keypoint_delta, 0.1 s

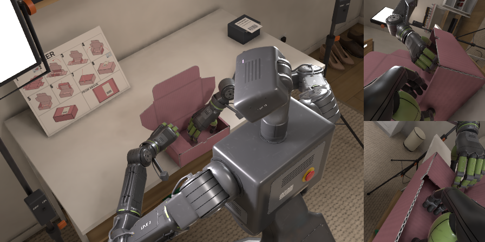R -18 1200 1078, -10 99 13, -84 -2 -54, 61, tips 13 9 123, 20 87 125, 4 84 125, -13 85 122, -27 87 109. L -154 1155 1026, -8 75 66, -78 36 -51, 36, tips 15 -24 124, 21 -76 125, 4 -73 125, -12 -71 122, -28 -74 109. Base. Camera 2017, -6 72 70, 100 9 0

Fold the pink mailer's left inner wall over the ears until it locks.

R502512501499500496507501500t501501500i501498501m500500500r500500500l500500500 L512514505472487499465505495t500497499i500504500m500502500r500501500l500501500 B500500500
